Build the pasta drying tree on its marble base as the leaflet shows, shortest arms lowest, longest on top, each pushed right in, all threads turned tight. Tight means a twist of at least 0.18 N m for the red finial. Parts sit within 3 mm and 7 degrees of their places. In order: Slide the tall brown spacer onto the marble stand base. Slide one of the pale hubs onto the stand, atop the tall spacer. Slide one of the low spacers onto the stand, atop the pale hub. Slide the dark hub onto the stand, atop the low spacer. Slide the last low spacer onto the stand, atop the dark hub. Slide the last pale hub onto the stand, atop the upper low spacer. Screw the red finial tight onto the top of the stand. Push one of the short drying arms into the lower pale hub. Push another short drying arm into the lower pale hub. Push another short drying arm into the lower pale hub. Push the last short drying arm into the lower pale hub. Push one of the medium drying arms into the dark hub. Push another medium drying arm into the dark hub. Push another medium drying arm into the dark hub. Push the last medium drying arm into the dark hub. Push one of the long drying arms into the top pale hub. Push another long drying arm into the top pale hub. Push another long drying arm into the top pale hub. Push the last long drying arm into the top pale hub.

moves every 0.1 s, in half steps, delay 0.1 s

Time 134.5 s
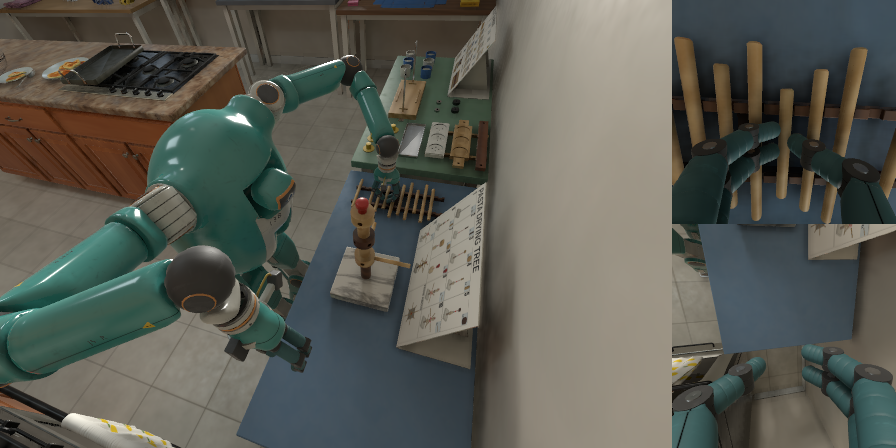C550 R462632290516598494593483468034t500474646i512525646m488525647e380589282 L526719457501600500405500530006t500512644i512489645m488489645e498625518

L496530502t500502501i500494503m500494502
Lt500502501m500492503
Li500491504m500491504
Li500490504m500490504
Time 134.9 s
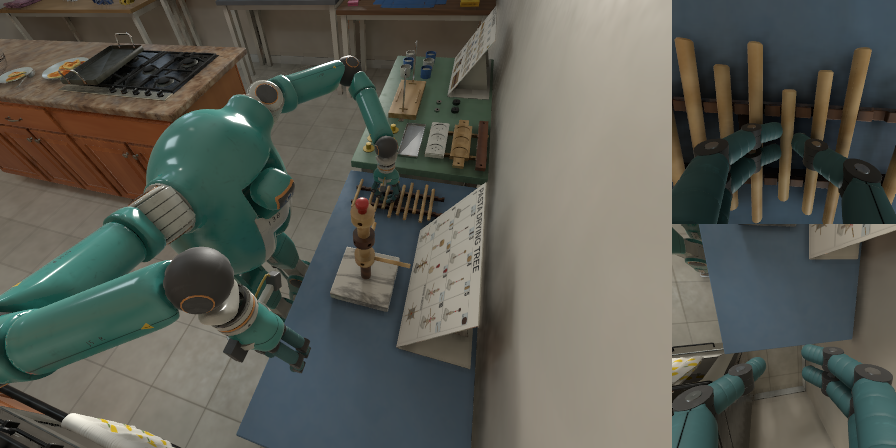C550 R462632290516599494593483468034t500474646i512525646m488525647e381589282 L526719457502600500405502530007t500515645i512491644m488491644e498625518

Li500489505m500489505
Lt500500501i500492504m500492504
L499528503t500495498i500499501m500499501
L499530503t500490496i500504499m500504499
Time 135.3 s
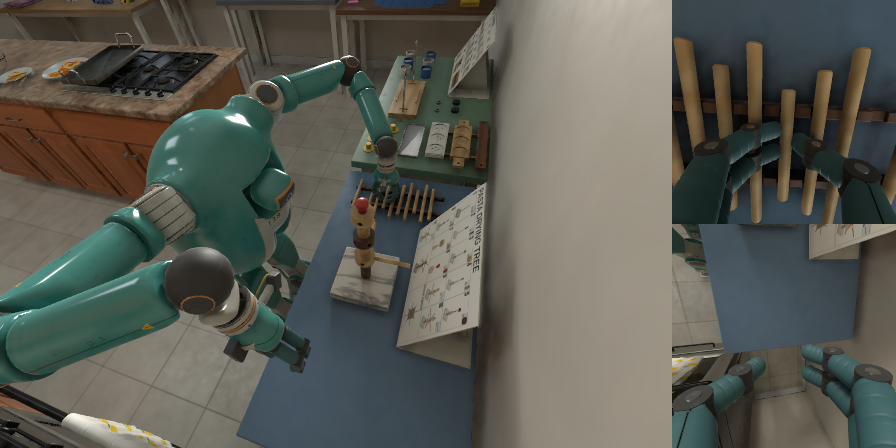C550 R462632290516599494593483468034t500474646i512525646m488525647e381589282 L526720457502600500405502530008t500514645i512490645m488490645e498625518

Lt500487495i500506498m500506498
hold
Lt500487495
hold
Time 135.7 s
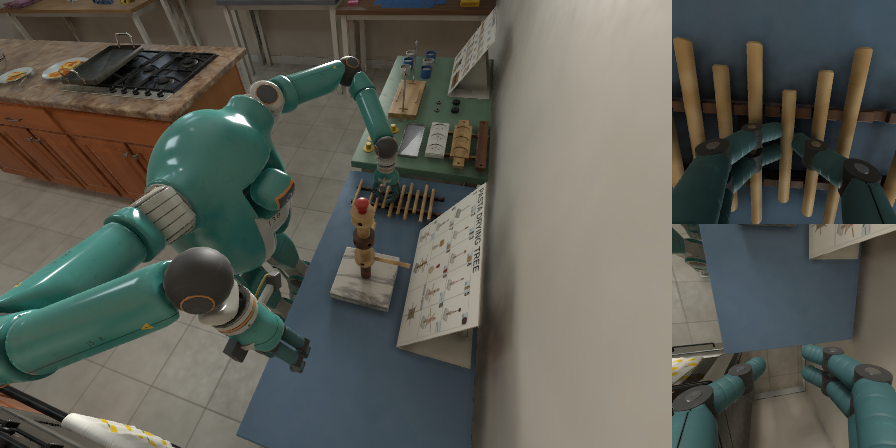C550 R462632290516598494593483468034t500474646i512525646m488525647e381589282 L526720457502600500405502530006t500515645i512491644m488491644e498626518

hold
hold
hold
hold
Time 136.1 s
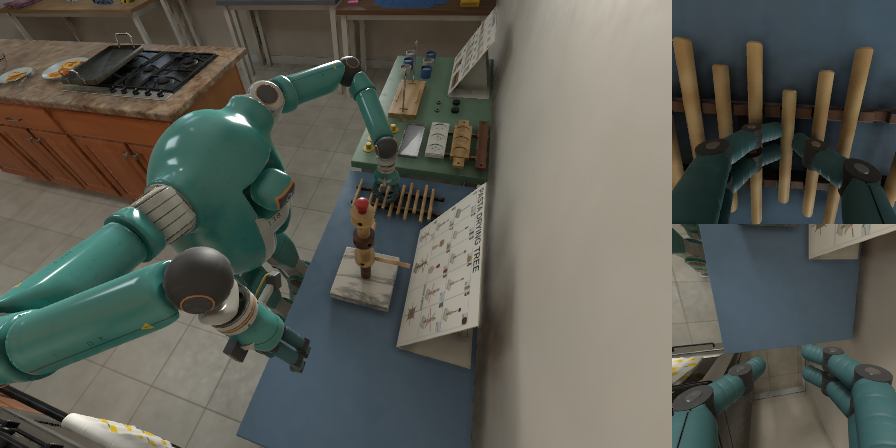C550 R462632290516598494593483468034t500474646i512525646m488525647e381589282 L526720457502600500405502530006t500515645i512491644m488491644e498626518

hold
hold
hold
hold
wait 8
